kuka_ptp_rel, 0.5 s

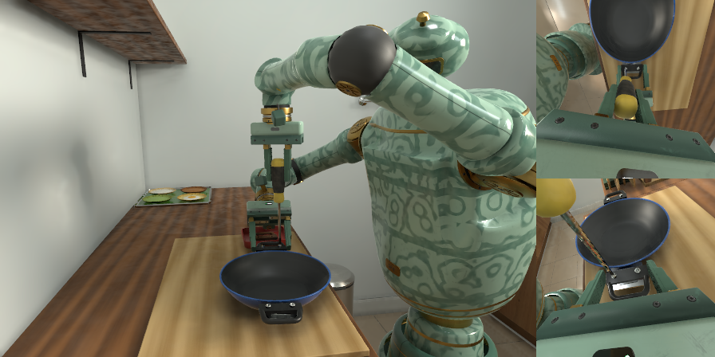R joints 59 54 -61 125 -108 52 -38, 442 -67 71, 14 81 -57, 98 -18 -1, 71. L joints 132 3 -95 90 -92 104 117, 425 -58 238, -2 -1 -100, 90 -43 -1, 29. Torso joints 223. Base. Camera 621 698 384, -22 -96 -19, -97 22 -1

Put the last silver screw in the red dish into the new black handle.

R: PTP_REL {A1 0.00, A2 -0.02, A3 0.00, A4 -0.05, A5 0.04, A6 0.01, A7 -0.04}
R: GRIP(61.2)
L: PTP_REL {A1 -0.63, A2 -0.14, A3 -0.23, A4 0.25, A5 -0.34, A6 -0.61, A7 0.54}
L: GRIP(19.3)
